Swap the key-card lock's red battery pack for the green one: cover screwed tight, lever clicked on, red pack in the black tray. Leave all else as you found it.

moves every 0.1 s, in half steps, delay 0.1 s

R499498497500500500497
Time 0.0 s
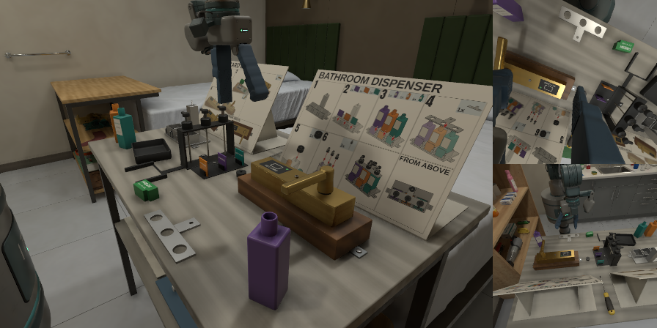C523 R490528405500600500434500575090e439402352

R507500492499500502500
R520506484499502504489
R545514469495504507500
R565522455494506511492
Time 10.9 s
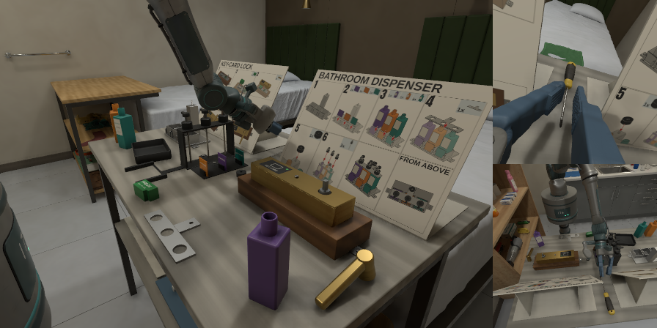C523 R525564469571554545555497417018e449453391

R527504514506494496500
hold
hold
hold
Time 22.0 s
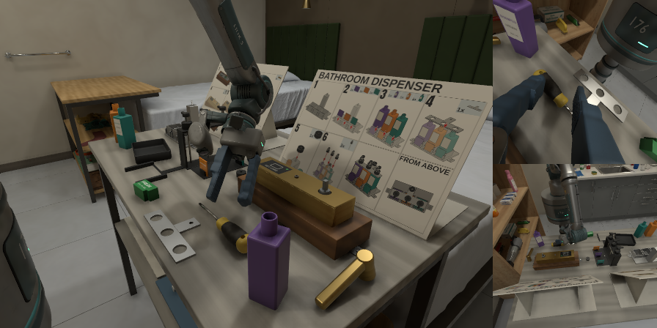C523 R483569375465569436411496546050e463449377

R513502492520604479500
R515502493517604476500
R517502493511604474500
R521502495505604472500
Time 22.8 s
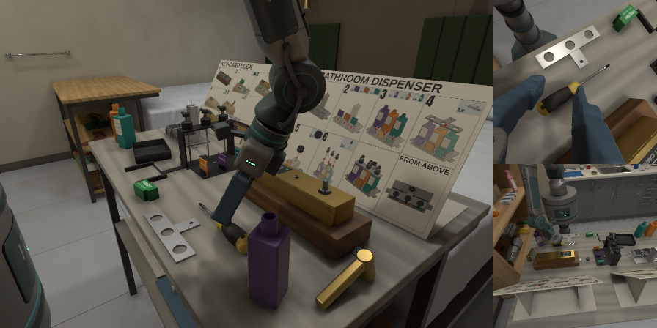C523 R492571372461591515534499594050e475430344

R523502489483590481500
R517500489486570486500
R510498491491548490500
R504498495494524494500
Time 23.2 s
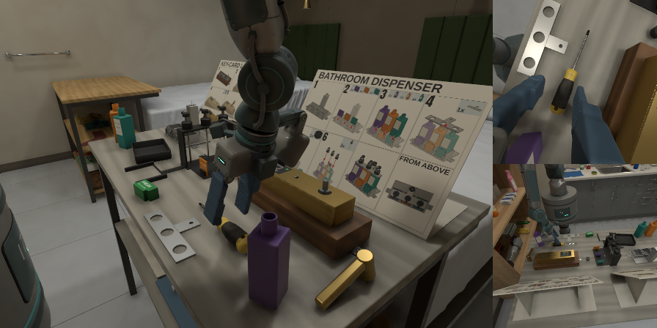C523 R496571369483596522579500561050e472423340

R500498500
hold
hold
hold
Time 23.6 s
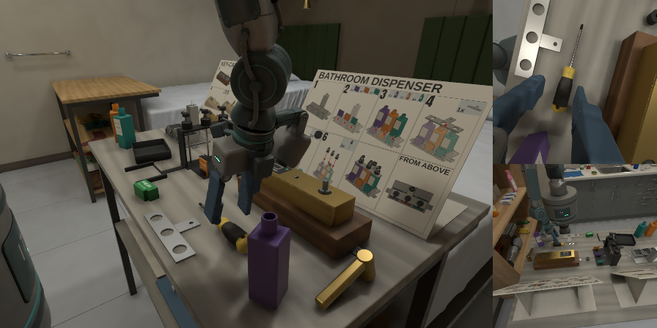C523 R497571369486597521583500555050e471422340

hold
hold
R496498501
R495500502
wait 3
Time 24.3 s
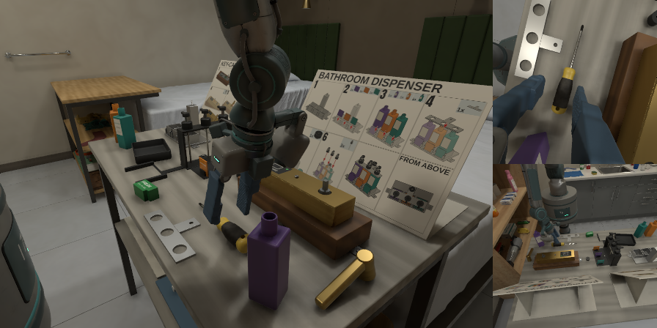C523 R496572370486597521583500556050e471422340

R501512496
R505528493500498500496
R505546493
R502550494500498500492
R496544494
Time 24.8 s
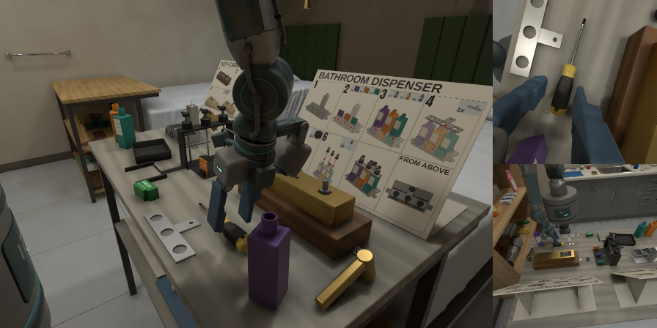C523 R497577369485597521583500556046e474426341

R491530495
R493514495
hold
hold
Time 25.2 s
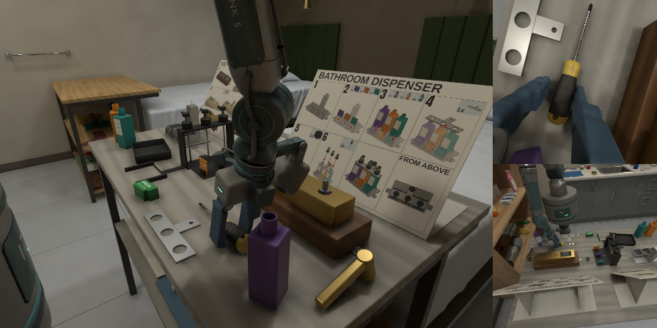C523 R497584368485597521582500557042e477432342

hold
R497496501500500500487
hold
hold
hold
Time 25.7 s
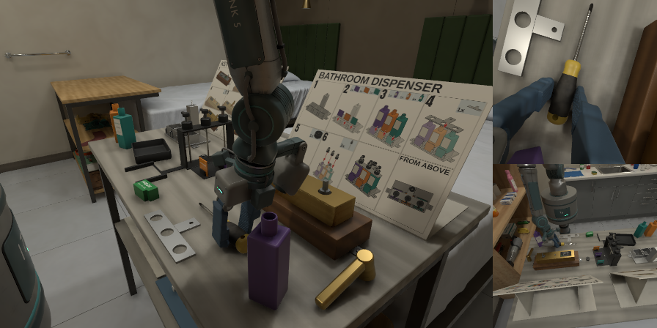C523 R497584368485597521582500557033e477432342

hold
hold
R498498499500500500495
hold
hold
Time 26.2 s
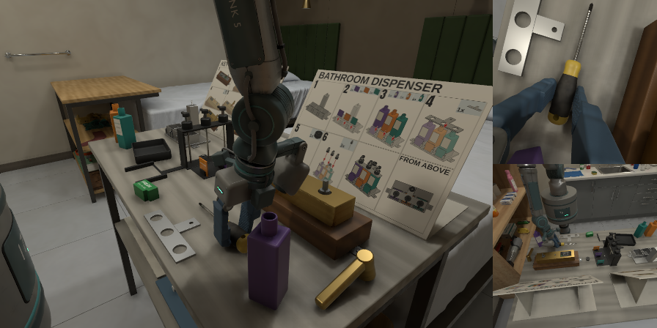C523 R497584368485597521582500557033e477432342

R498488499
R500474500
R513446494499500497500
R526420486495500496500
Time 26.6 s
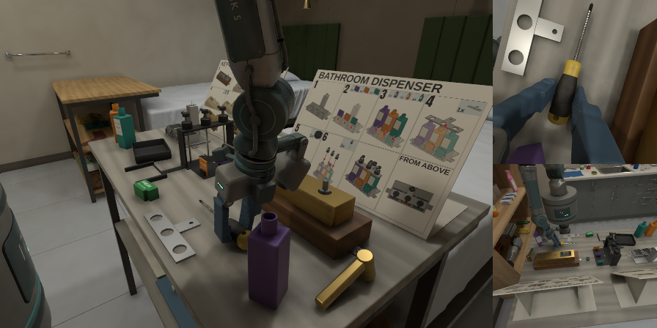C523 R497581368485597521582500557033e476430341

R548396479491500495500
R563388471488500492500
R575388467486500491500
R583394463484500490500
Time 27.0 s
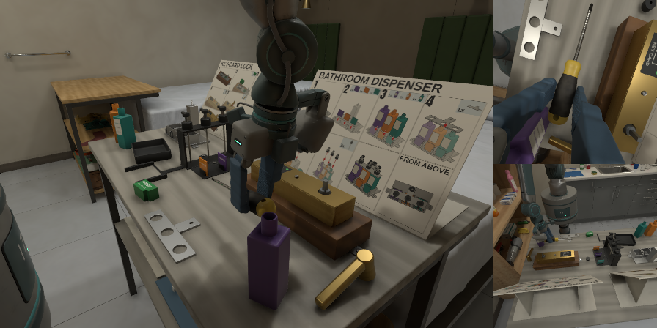C523 R508561363490598515582500557033e469418336

R595412459481500487500
R610430454480500485500
R618448448478500484500
R623454446476500483500
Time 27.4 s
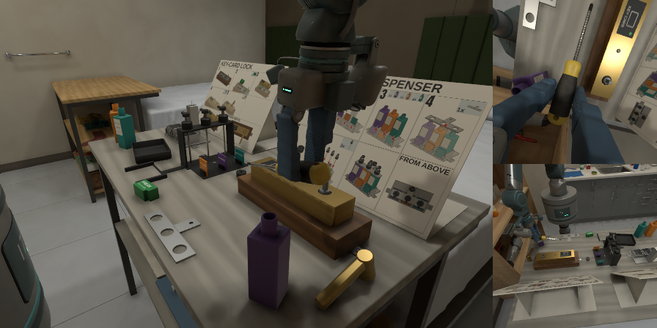C523 R527545354498600503582500557033e465412331

R625458446476500483500
R625460446476498483500
R625478446476498483500
R620502449479498482500
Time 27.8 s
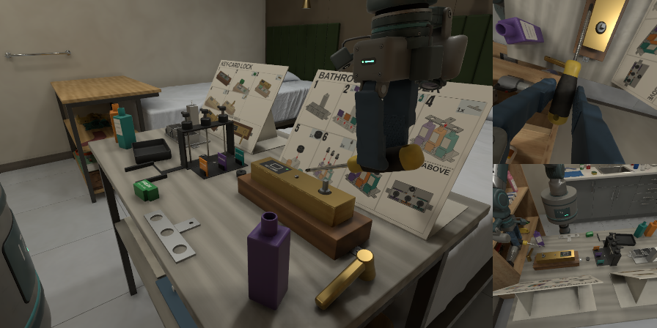C523 R553537343508599487582501557033e471417330

R605546454480500485500
R587582465484500486500
R557600482487498489500
R532588500493498491500
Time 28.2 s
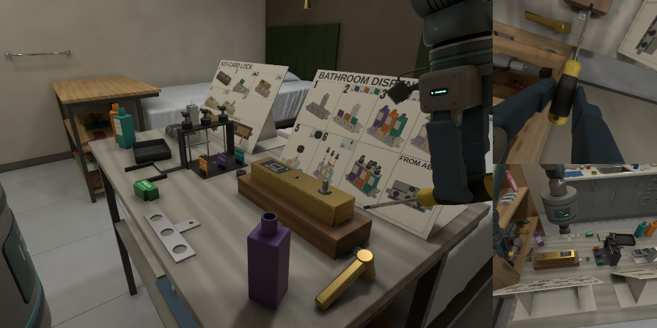C523 R573547334516595475582501557033e482433330

R498546523499498497500
R475504540504498501500
R464468547511500506500
R463456546514500509500
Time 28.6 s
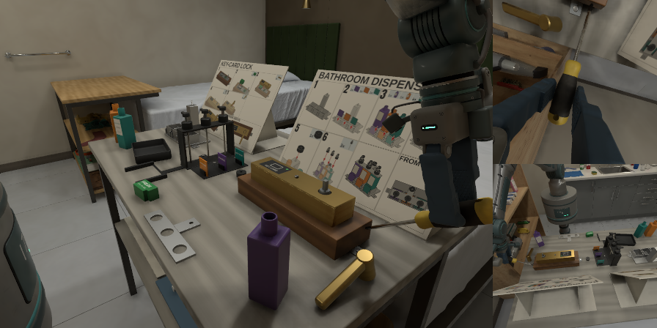C523 R573554338519595474582500558033e485440333

R464454547517500512500
R464458549517500512500
R461462550516500514500
R459464551517500512500
